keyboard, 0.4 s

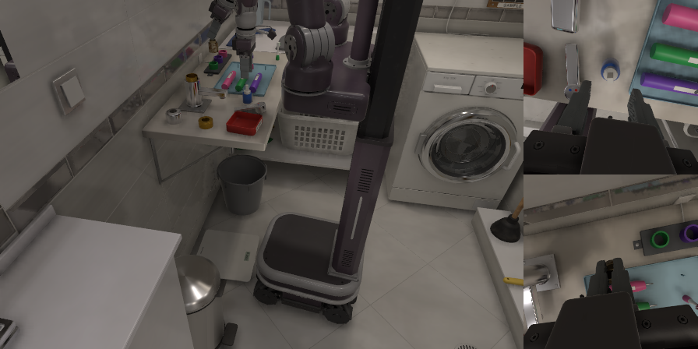R -188 436 1430, -47 88 10, 21 0 98, 9. L -51 512 1256, -1 100 -1, 18 1 98, 50. Base. Camera 1491, 0 62 79, 100 -1 0

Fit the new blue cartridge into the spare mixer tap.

R> x9 L> f2 e1
